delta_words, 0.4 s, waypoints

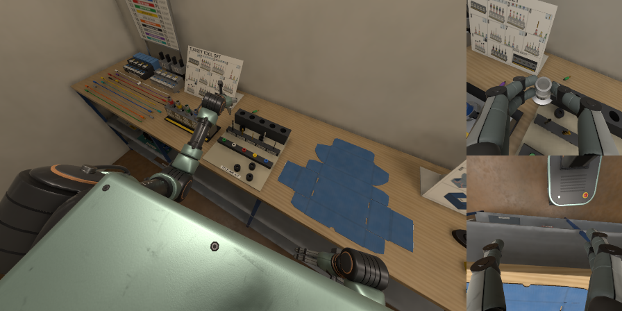R 307 690 -19, 0 100 1, -91 0 42, 126, tips 0 -75 146, 12 74 147, -12 74 147. L -30 504 672, 19 53 83, 98 -9 -16, 19, tips 0 17 145, 12 -18 146, -12 -20 147. Base. Head 24 57. Camera 737, 0 84 55, 100 0 0

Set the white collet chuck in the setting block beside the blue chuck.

R near 1 tipaway 0t500500500i500500500m500500500 L up 2 near 2 tipaway 0 close 14t500484494i500511496m500513496 B501499517 E500500
